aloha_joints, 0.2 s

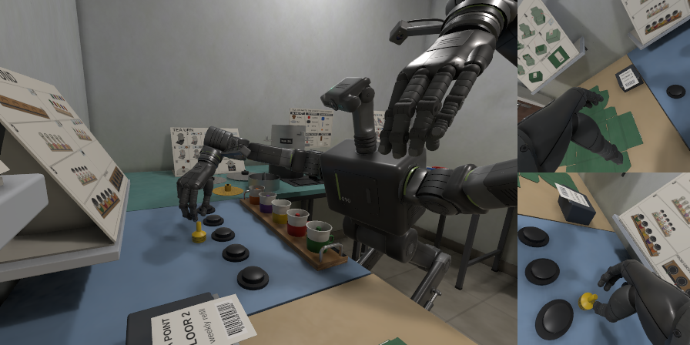R joints 122 46 -86 98 82 -62 26, 641 -142 78, 7 4 -100, 86 50 8, 28, tips 15 25 125, 24 68 125, 6 68 125, -10 40 66, -21 39 59. L joints 153 56 -80 94 94 -103 39, 516 300 304, 0 -1 -100, -100 0 0, 96, tips 15 12 123, 21 -106 124, 4 -106 125, -13 -107 122, -28 -104 102. Torso joints 73. Base. Camera 861 443 327, -56 -80 -21, -82 57 3
[2.674, 0.978, -1.404, 1.641, 1.640, -1.800, 0.677, 1.00, 0.015, 0.012, 0.123, 0.021, -0.106, 0.124, 0.004, -0.106, 0.125, -0.013, -0.107, 0.122, -0.028, -0.104, 0.102, 2.122, 0.799, -1.494, 1.715, 1.429, -1.089, 0.454, 0.29, 0.015, 0.025, 0.125, 0.024, 0.068, 0.125, 0.006, 0.068, 0.125, -0.010, 0.040, 0.066, -0.021, 0.039, 0.059, 0.073, 0.000, 0.000, 0.000]

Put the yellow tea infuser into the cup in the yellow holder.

[2.674, 0.978, -1.405, 1.640, 1.639, -1.800, 0.677, 1.00, 0.015, 0.012, 0.123, 0.021, -0.106, 0.124, 0.004, -0.106, 0.125, -0.013, -0.107, 0.122, -0.028, -0.104, 0.102, 2.117, 0.799, -1.498, 1.721, 1.415, -1.086, 0.471, 0.22, 0.015, 0.031, 0.125, 0.024, 0.064, 0.125, 0.006, 0.064, 0.125, -0.010, 0.040, 0.066, -0.021, 0.039, 0.059, 0.073, 0.000, 0.000, 0.000]
